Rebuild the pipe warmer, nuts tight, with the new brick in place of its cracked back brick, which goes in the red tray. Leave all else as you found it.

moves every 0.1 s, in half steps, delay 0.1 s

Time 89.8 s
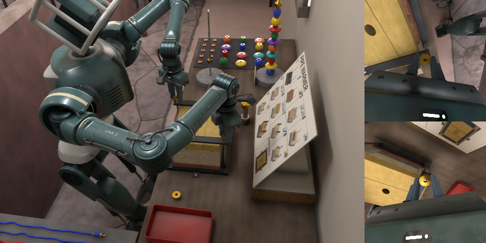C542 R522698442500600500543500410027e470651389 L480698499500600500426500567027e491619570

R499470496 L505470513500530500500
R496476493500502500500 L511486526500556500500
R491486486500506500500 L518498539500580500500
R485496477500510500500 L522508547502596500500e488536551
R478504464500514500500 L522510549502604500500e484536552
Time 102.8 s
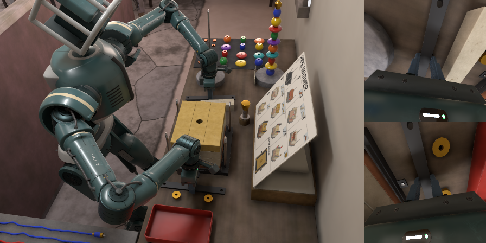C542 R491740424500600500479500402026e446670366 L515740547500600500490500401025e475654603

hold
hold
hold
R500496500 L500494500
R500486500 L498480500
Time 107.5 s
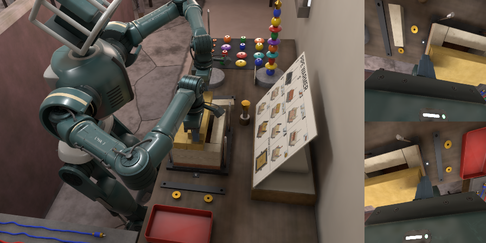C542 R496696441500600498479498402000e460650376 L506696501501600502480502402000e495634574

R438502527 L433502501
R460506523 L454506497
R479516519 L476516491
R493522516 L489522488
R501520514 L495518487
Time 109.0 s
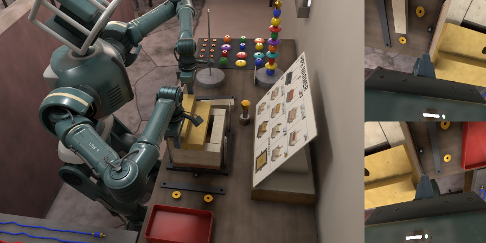C542 R483703439501600500477500403000e454654370 L495703508500600500482500402000e492637582

R554528487500518500500 L557528490500484500500e513508483
R553526491500516500500 L551526490500486500500e513510483
R539520500500512500500 L534520485500490500500
R520510510 L515510483
R508502509 L504502489500498498500
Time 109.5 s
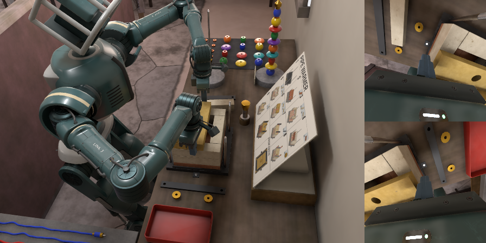C542 R495709437500600500464500407000e457657372 L507709505499600500494500400000e495639578

L501500496
hold
hold
R501500506500482500500 L499498494500516500500
R502500510500466500500 L497498486500530500500
R502500512500476500500 L497500484500524500500
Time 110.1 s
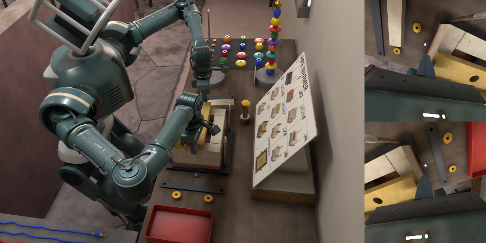C542 R495709439500600500469500405000e458657373 L507709503500600500490500401000e496640576

R503500514500492500500 L497500486
R503500514 L498500488
R503500514 L497500486
hold
R503500514
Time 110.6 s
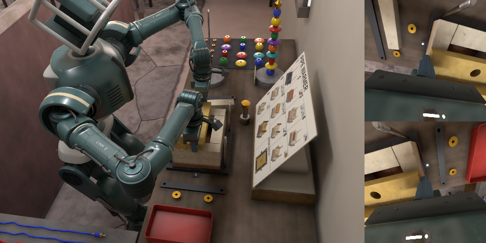C542 R496709441500600498479498402000e460657375 L507709501500600501480502402000e497640573

hold
hold
R505490513 L499492486
R509478513 L503480485
R509460513 L503458485
R507444513 L501442485
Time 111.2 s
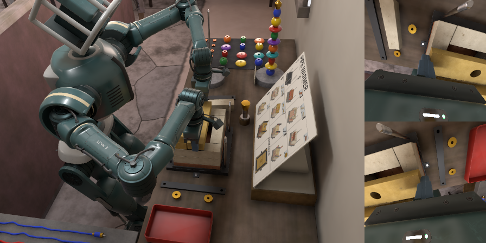C542 R497707440500600498479498402000e461656376 L507708501500600502480502402000e497639573

R507434513 L503432485
R507432513506498499500 L502430487e491466498
R503438514 L498438488e491468498
R495450515 L491450487
R477470519 L474470491
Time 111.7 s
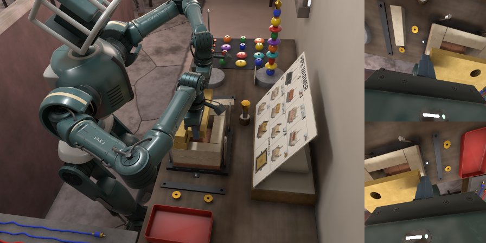C542 R498692440500600498479498402000e461649377 L509692500500600502480502402000e495632573

R460486523 L454486497494500501500
R442494526 L437494501
R432498528e490490492 L429496502
R444504526 L440502498
R465510519 L460508494
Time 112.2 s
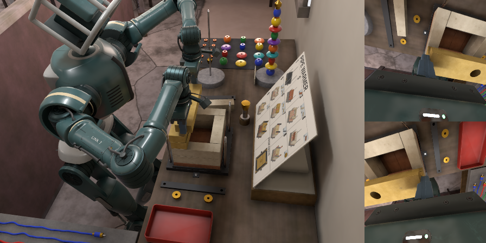C542 R486688443500600498479498402000e459646375 L497688503500600502480502402000e492630577

R485516515504500499500 L480516490
R495520515 L492520489e502502498
R499518515 L496518489
R501512514 L496512489
R503506514
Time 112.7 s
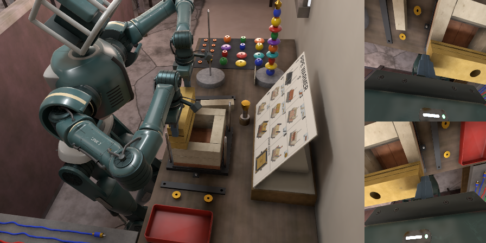C542 R481693444499600498479498402000e458648374 L492693504500600502480502402000e492630578

hold
hold
R499498496 L501498506
R496496478 L505496524496500501510
R497494464502508500500 L512496540498498500507
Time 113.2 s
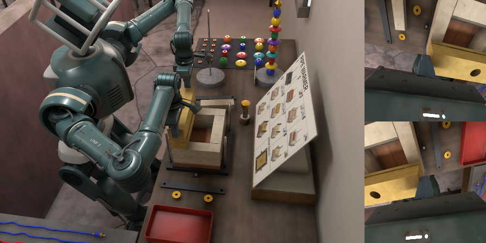C542 R481693443500600499480499402000e458649373 L492693505500600500480500402000e491631579

R506492460502516500510 L520502547500498500517
R526492468500534500500 L532516545500496500500
R549492478500556500521 L543530540500494500525
R571490488500578500500 L550538537500494500500
R584488493500590500517e528484525 L552540532500494500522
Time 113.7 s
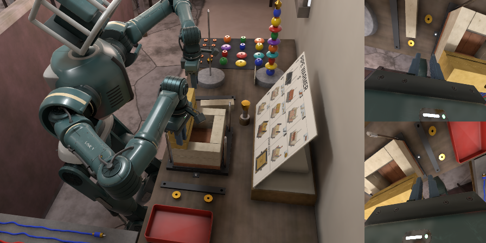C542 R488691435500600500448500414020e452649369 L500697517500600500483500401029e486637590

R583490507500590500500e535482534 L552540532502492500500
R573494528500582500512 L550540535502492500521
R562496555500572498500 L552542534500492500500e496516509
R550498575500562498510 L552548534500494500514e497514507
R543500589500554500500 L547556529500494498500
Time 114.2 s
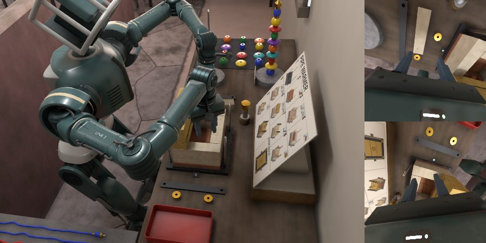C542 R508689442500600500403500474046e463645380 L514708525499600500490500401065e484643594

R540504594500550500507 L537564523
R534510587500542498500 L526560515
R527520572500536498500 L516548509
R521538551502526498500 L507526503
R513552532502516500500
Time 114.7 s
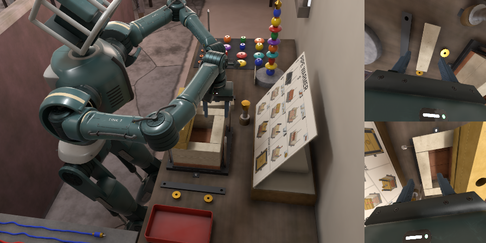C542 R517692464500600499401500515058e476644400 L522723530500600500492500400069e486649593

R505554515500508500500
R503546505500502498503
R500528500
R500508500502500500500
hold
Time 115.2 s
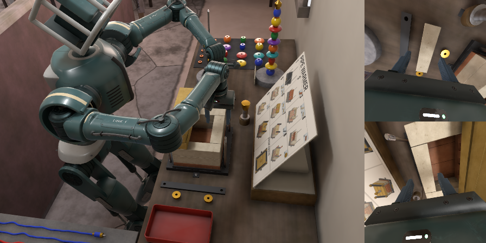C542 R518703467501600500402501521061e478650404 L522723530500600500492500400069e486649593

hold
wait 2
R500518502
R498536502
R498544502
R500542500
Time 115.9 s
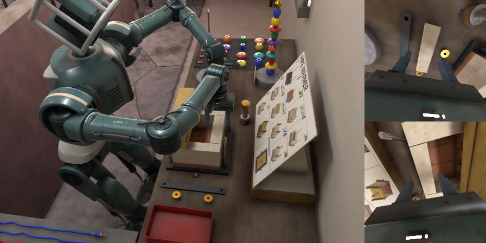C542 R518707468500600500402500521061e478652404 L522723530500600500492500400069e486649593

R500542500500498500500
R502536500
R500522500
hold
hold
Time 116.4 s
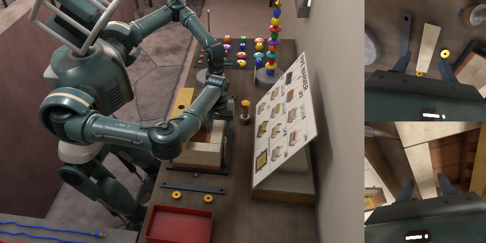C542 R518717468500600500402500520061e478657404 L522723530500600500492500400069e486649593

hold
R500500500500500500464
hold
hold
hold
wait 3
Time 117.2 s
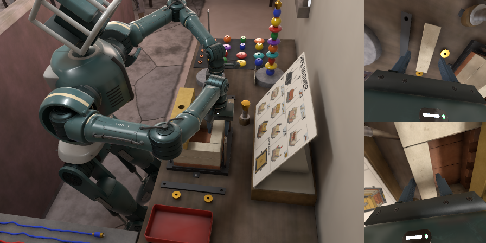C542 R518717468500600500402500520046e478657404 L522723530500600500492500400069e486649593

hold
hold
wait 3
R500478500
R500454500
R500438500
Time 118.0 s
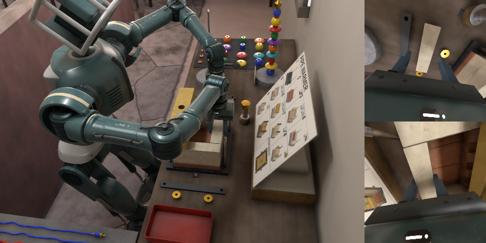C542 R518715468500600500402500520039e478656404 L522723530500600500492500400069e486649593

R500432500
R500424500
R500420498
R495432487
R492452471
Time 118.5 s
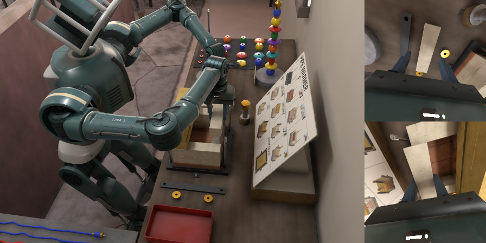C542 R518696467500600500402500520039e477646404 L522723530500600500492500400069e486649593

R489474445
R484488424
R485494405
R487498395
R494498393
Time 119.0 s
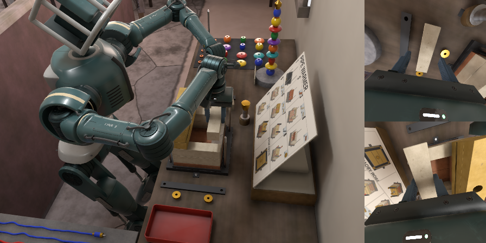C542 R515689451501600500402500520039e471644390 L522723530500600500492500400069e486649593

R502498391e450500437
R513496393
R519496394
R521496394
R522498396
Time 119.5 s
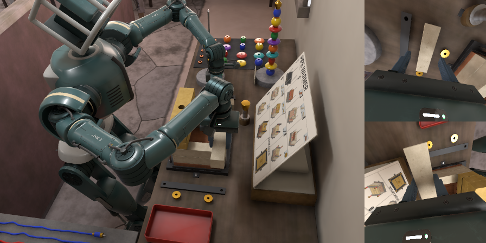C542 R517688421500600500402500520039e459645375 L522723530500600500492500400069e486649593

R522506398
R519520404
R517540421
R514558440
R508578462
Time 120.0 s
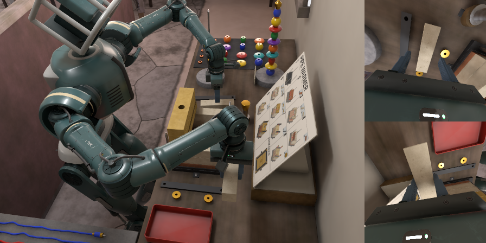C542 R522693395500600500402500520039e452648369 L522723530500600500492500400069e486649593

R505596476
R502606491500500498500
R502604500e496536499
R500596500e503532504
R500582502
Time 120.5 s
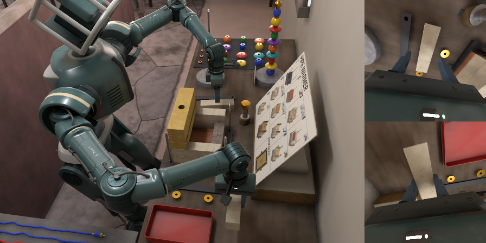C542 R523719389500600500402500520039e451659368 L522723530500600500492500400069e486649593

R500562502
R500546500
R500530500
R500520500
R500508500
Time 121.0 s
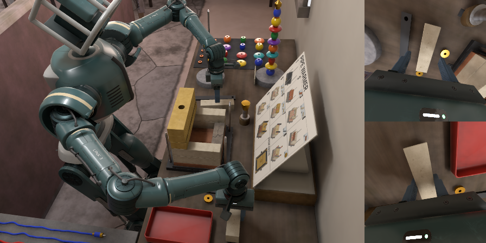C542 R523735389500600500402500520039e452665369 L522723530500600500492500400069e486649593

hold
hold
R500500500500502500521
hold
R500500500500500500500
hold
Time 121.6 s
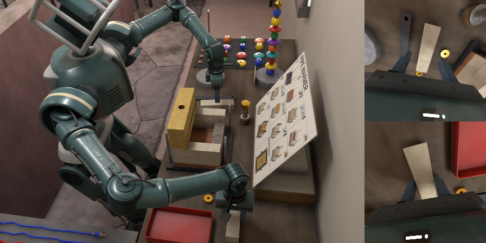C542 R523736389500600500402500520049e452666369 L522723530500600500492500400069e486649593

hold
hold
R500488500
R500468500
R500446500
